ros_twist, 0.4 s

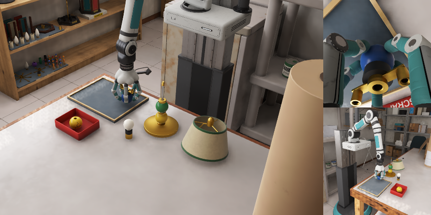R 484 -63 51, 0 0 -100, 100 0 0, 48, tips 0 -32 146, 30 -10 145, 19 26 145, -19 26 145, -30 -10 145. Base. Camera 1581 910 1005, -67 -48 -57, -60 80 4

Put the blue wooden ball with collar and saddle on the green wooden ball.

twist: {linear: {x: 0.002, y: 0.008, z: 0.022}, angular: {x: 0.00, y: 0.00, z: 0.00}}
gripper: {position: 0.033}
thumb: {thumb_x: 0.000, thumb_y: 0.000, thumb_z: 0.000}
index: {index_x: 0.000, index_y: 0.000, index_z: 0.000}
middle: {middle_x: 0.000, middle_y: 0.000, middle_z: 0.000}
ring: {ring_x: 0.000, ring_y: 0.000, ring_z: 0.000}
little: {little_x: 0.000, little_y: 0.000, little_z: 0.000}
cmd_vel: {linear: {x: 0.000, y: 0.000}, angular: {z: 0.000}}
